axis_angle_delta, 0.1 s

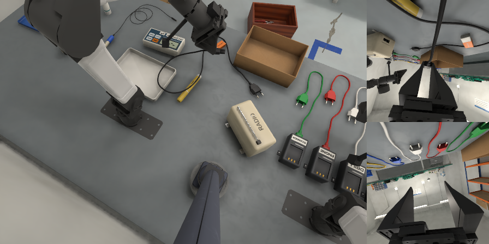R 356 -299 109, 92 12 -38, -11 99 4, 75. L 342 168 104, 23 -68 -69, 94 33 -1, 19. Camera -102 19 590, 35 20 -91, 49 -87 0

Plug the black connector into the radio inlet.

left position: -1.6 -1.5 0.3; rotation: 0.02 0.01 -1.00 12.0; gripper: 0.9
